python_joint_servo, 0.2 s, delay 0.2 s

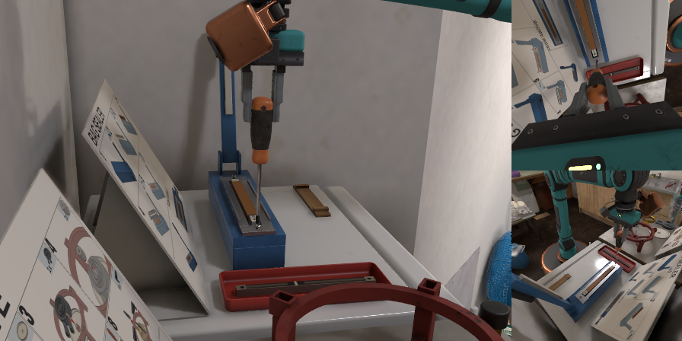R joints 17 6 77 0 96 -95, 685 -194 256, 1 0 -100, -98 21 -1, 31. Camera 975 570 429, -33 -89 -31, -94 34 2
arm.servo_j([0.301, 0.107, 1.351, 0.001, 1.672, -1.658])
arm.gripper.move(0.031)

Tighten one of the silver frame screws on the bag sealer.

arm.servo_j([0.301, 0.106, 1.365, 0.002, 1.662, -1.822])
arm.gripper.move(0.022)
